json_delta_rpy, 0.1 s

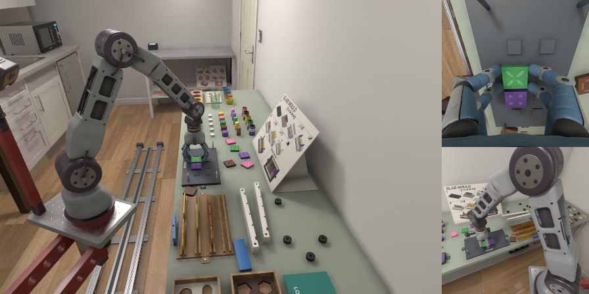R 721 -242 28, 0 0 -100, 44 -90 0, 44, tips 18 -30 146, 18 30 147, -18 30 146, -18 -31 146. Base. Camera -228 -739 708, 80 32 -50, 36 -93 -1

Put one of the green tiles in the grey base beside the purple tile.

{"arm": {"position": {"x": 0.0, "y": 0.0, "z": 1.0}, "grip": 0.39}}
